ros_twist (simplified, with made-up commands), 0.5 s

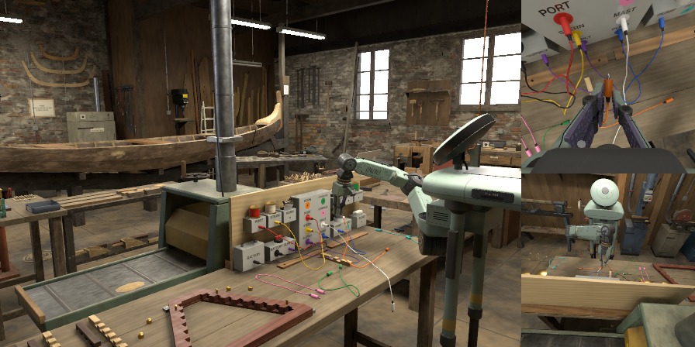R 666 28 217, 21 -7 -97, -30 -96 1, 13. Base. Camera -389 1554 698, 71 -69 -16, -70 -72 -2

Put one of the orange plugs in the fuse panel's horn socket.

twist: {linear: {x: 0.170, y: 0.066, z: 0.045}, angular: {x: 0.00, y: -0.01, z: 0.47}}
gripper: {position: 0.007}
cmd_vel: {linear: {x: 0.000, y: 0.000}, angular: {z: 0.000}}
